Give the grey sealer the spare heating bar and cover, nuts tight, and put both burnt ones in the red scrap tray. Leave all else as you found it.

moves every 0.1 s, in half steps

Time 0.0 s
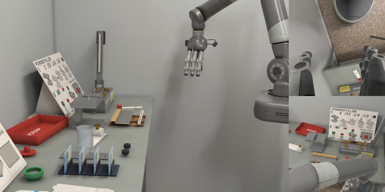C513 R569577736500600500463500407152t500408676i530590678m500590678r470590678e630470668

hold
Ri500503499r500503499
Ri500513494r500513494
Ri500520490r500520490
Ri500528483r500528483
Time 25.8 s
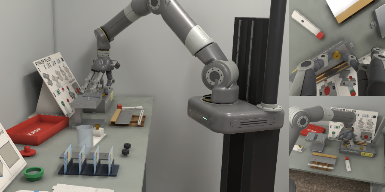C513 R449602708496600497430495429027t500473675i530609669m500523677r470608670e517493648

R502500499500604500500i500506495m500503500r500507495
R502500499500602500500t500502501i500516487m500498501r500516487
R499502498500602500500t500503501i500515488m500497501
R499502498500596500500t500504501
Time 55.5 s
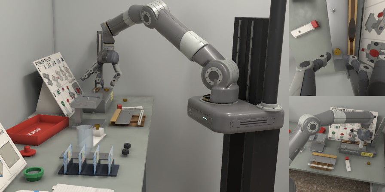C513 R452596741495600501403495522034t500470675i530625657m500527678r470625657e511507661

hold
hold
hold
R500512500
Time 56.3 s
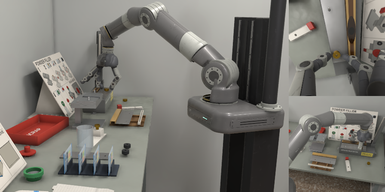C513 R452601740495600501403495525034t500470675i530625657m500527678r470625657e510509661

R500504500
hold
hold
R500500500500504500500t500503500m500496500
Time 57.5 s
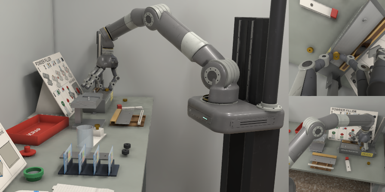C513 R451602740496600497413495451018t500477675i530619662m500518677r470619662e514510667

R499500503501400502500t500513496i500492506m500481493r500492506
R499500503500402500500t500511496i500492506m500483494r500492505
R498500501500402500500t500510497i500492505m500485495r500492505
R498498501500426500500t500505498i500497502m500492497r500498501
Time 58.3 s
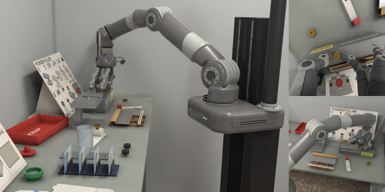C513 R451602741498600495462494408024t500475675i530613667m500522678r470613666e516512671

R500498500500598500500m500502499
R501498497500598500500
R502500499500598500500i500505496m500503500r500505496
R502500499500598500500t500501501i500511491m500499501r500511491
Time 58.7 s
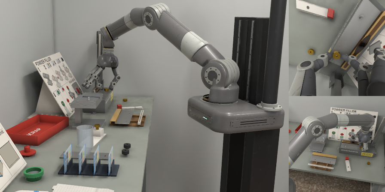C513 R451602741494600498405494468029t500472675i530616664m500524677r470616664e513509666

R499502498499600498500t500504501m500497501
R499502498500600500500t500504500i500507494r500507494
R500502500500566500500t500506498i500501499m500492497r500501499
R502500499500514500500t500513495i500494505m500481492r500494505
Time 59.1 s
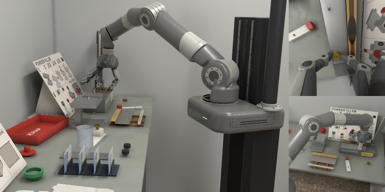C513 R451602741495600501403495525022t500475676i530624658m500521678r470624657e510509661

R500500500500462500500t500501500i500501499m500501500r500501499
R500500500500420500500t500503499i500501499m500496499r500501499
R500500500500402500500t500508498i500496503m500488497r500496503
R500500500500400500500t500513495i500492506m500480492r500492506
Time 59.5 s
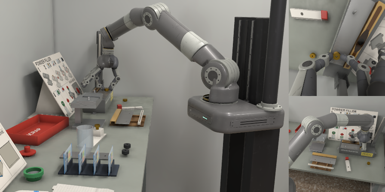C513 R451602740495600498403495475020t500477675i530622659m500520677r470622659e513509665

R500500500500400500500m500482493
R500500500500402500500t500511497i500492506m500485495r500492506
R498500501500402500500t500508497i500492505m500488496r500492505
R498500501500402500500t500507498i500492505m500489497r500492505
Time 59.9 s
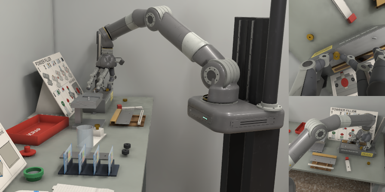C513 R451602740498600495456495410019t500477675i530610668m500519677r470610668e516511670

R498500501500410500500t500505499m500492498
R498498501500452500500t500502499i500502499m500497499r500502499
R500496500500502500500t500499500i500505497m500500499r500505497
R500498500500550500500t500498500m500501500
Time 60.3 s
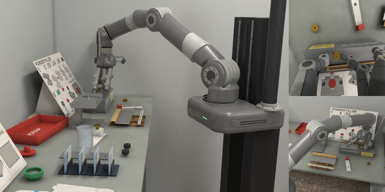C513 R452602741499600494482494402021t500476676i530610668m500521678r470610668e517512672

R500498500500584500500t500497500m500502500
R500498500500598500500t500496500m500504500
R500500500500600500500t500496500e487488473
R502500499500598500500t500498500i500501499r500501499
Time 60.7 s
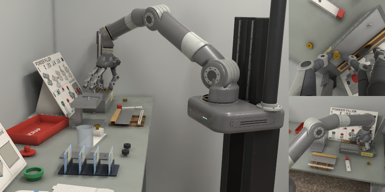C513 R451602741496600497417494444029t500472676i530612666m500524678r470612666e514510668

R501498497500598500500i500507495m500502500r500507495
R501500497500600500500t500505500i500512491m500496500r500512491
R502502499500600500500
R500502500502582499500t500501500i500506495m500500501r500506495
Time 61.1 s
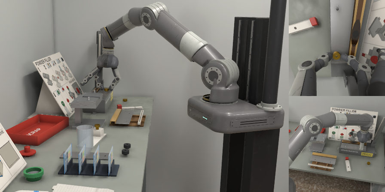C513 R452602741495600501402495516024t500475676i530623658m500522678r470623658e511508663

R500502500500536500500t500506498i500500501m500492497r500500501
R500502500500482500500t500513496i500493506m500481493r500493505
R500500500500434500500t500518493m500475489r500493506
R500498500500406500500t500516494i500490508m500478491r500492506
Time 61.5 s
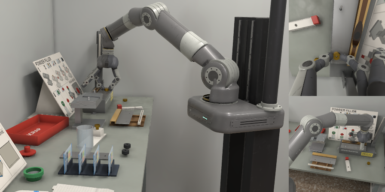C513 R451602740495600499400495492018t500477675i530615665m500519677r470618662e511508663

R500500500500400500500t500514495i500494505m500480492r500492506
R500500500500402500500t500512496i500496503m500482493r500492505
R498498501500400500500i500497502m500483494r500492505
R499500503500400500500t500511496m500485494r500492505
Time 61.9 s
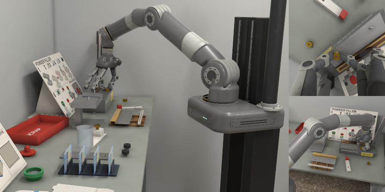C513 R452602740497600496434495425019t500477675i530609670m500519677r470608669e515510669

R498500501500402500500t500510497m500485495r500492505
R498500501500404500500t500509497m500487495r500492504
R498498501500434500500t500504499m500494498r500499500
R498496501500480500500t500500499m500499500r500505497
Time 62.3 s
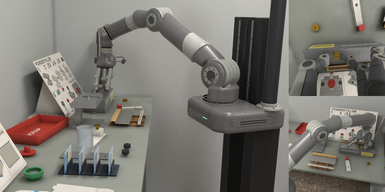C513 R452602741499600495485495401020t500477675i530608670m500520677r470602672e517512673

R500496500500506500500t500498500m500501500
Rt500497500m500502500
Rt500496500m500503499
Rt500497500
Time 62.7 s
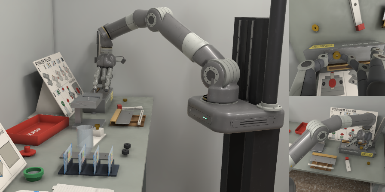C513 R451602741499600495482495402026t500474675i530608670m500523677r470607670e517512672

Ri500506496m500503500r500506496
R500500500500526500500t500498500i500509493m500503501r500511493
R500502500500566500500i500509493r500511492e491494482
R499500498500592500500i500509493m500502501r500510493
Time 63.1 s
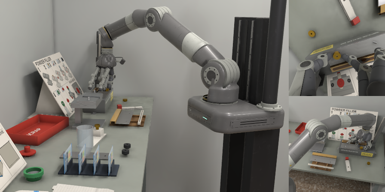C513 R451602741498600495450495413031t500472675i530617664m500526678r470617663e516512671

R499498498500598500500i500508493r500508494
R502498499500598500500i500506495
R502500499501598502500i500503497r500502498
R501500497500598500500t500503501m500496500r500501499
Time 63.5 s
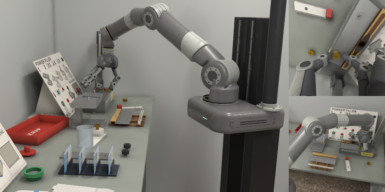C513 R451602741495600498407494463032t500471675i530622660m500526678r470624658e513509666

R502500499500600500500t500504501m500495500
R500502500500596500500m500495500
R499502498500556500500t500503499m500496499
R499502498500504500500t500510497i500501499m500485495r500496503
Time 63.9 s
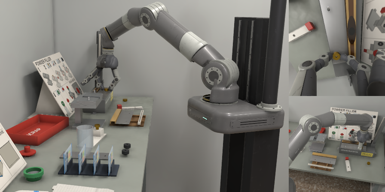C513 R451602740495600501403494525022t500475676i530621660m500521678r470625657e510508661

R501502502500452500500t500503499i500503497m500497499r500499500
R501500502500414500500t500506498i500501499m500493498r500497503
R501498502500400500500t500509497i500498502m500488496r500493505
R501500502500400500500i500494505
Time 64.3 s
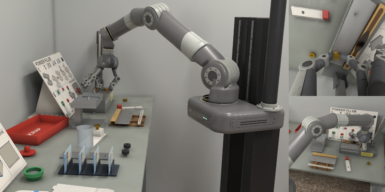C513 R451603740495600498408495462019t500477675i530618663m500519677r470618662e513509666

R499500503500400500500i500493506r500492506
R498500501500402500500t500508498i500492506m500489497r500492505
R498500501501402502500t500506498i500494504m500491497r500492505
R498500501501402502500i500495503m500492497r500492505
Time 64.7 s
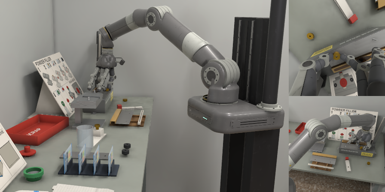C513 R452602740497600495459494409019t500477675i530609669m500519678r470608668e516511671

R498500501500416500500t500503499i500499501m500495498r500497502
R498498501500462500500t500501500i500503498m500498500r500503499
R498496501500512500500t500499500m500501500r500505497
R500496500500558500500t500497500m500502500e490494485
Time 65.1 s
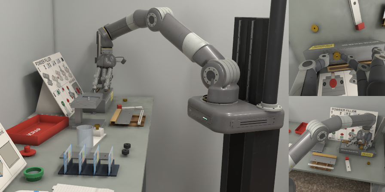C513 R451602741498600495474494404023t500476676i530611668m500522678r470610668e517512673

R499498498500588500500t500496500m500503500
R499500498500598500500t500496500m500503500
R502500499500598500500t500497500
R502500499500598500500i500503498m500502500r500503498
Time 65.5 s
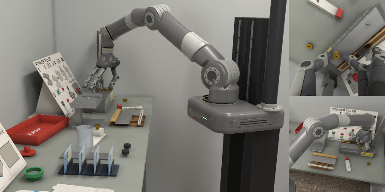C513 R451602741495600497415494447030t500472676i530612668m500525678r470611667e515510668

R502500499500598500500t500501500i500511491m500499500r500513490
R502500499500600500500t500505500i500512490m500496500r500513490
R499500498500602500500
R499502498500574500500t500503499m500495498
